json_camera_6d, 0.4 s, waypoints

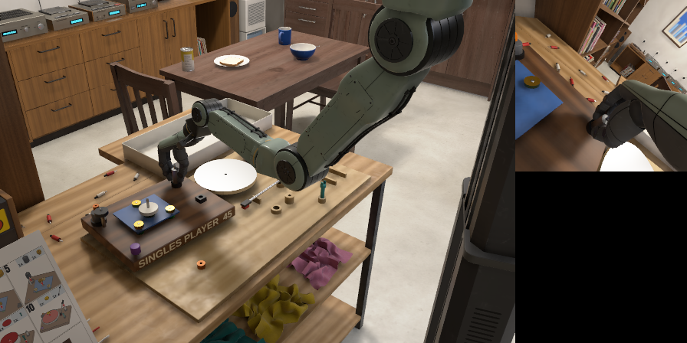R -246 11 1486, -1 85 52, -82 -30 49, 11, tips 20 38 148, 31 68 150, 7 67 149, -14 52 67. Base. Camera 869, 0 -86 -52
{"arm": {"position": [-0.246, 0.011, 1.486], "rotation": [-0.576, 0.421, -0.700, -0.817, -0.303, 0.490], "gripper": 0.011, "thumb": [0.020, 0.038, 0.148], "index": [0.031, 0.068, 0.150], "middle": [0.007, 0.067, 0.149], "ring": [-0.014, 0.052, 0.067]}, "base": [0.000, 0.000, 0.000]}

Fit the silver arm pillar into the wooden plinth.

{"arm": {"position": [-0.245, 0.013, 1.486], "rotation": [-0.576, 0.422, -0.700, -0.818, -0.299, 0.492], "gripper": 0.000, "thumb": [0.020, 0.037, 0.148], "index": [0.031, 0.067, 0.150], "middle": [0.007, 0.066, 0.149], "ring": [-0.014, 0.052, 0.067]}, "base": [0.000, 0.000, 0.000]}
